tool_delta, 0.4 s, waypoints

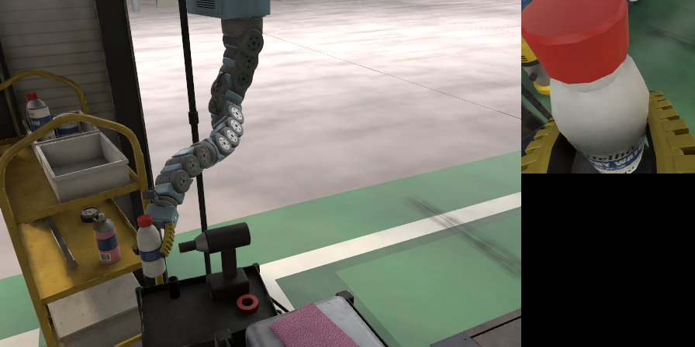R -311 687 931, -18 49 -85, -98 -4 18, 56. Base. Camera 1590, -1 44 90, 100 2 0

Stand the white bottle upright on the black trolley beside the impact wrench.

R428499547499497499491 B500500500
